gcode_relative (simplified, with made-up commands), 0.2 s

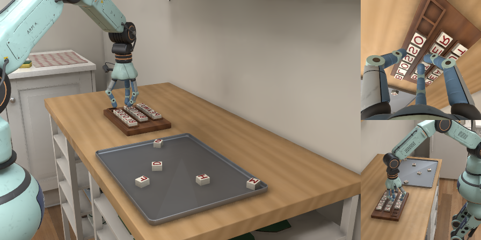R 470 383 955, 0 0 -100, 100 0 0, 32, tips 0 -42 146, 13 8 147, -13 8 147. Base. Camera 1 -952 1377, 43 84 -33, 89 -46 -1

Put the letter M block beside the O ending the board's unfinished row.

G91 G1 X9.1 Y-49.7 Z1.1 A0.0 B0.1 C1.8 S31.6
